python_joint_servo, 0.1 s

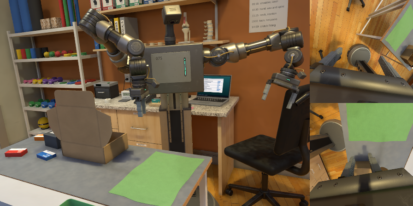R joints 127 14 -126 121 -50 19 -68, 440 -129 230, 0 0 -100, 99 -17 0, 40. L joints 11 102 -9 118 -65 26 127, 375 480 236, 17 -38 -91, 3 -92 39, 110. Torso joints 744. Base. Camera 1538 67 546, -96 -12 -24, -10 99 -7
right.servo_j([2.223, 0.244, -2.198, 2.115, -0.877, 0.330, -1.188])
right.gripper.move(0.040)
left.servo_j([0.184, 1.775, -0.155, 2.061, -1.140, 0.447, 2.215])
left.gripper.move(0.110)
torso.move(0.744)
base.move(0.000, 0.000, 0.000)

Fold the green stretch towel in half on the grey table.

left.servo_j([0.353, 1.620, -0.310, 2.059, -1.142, 0.436, 2.134])
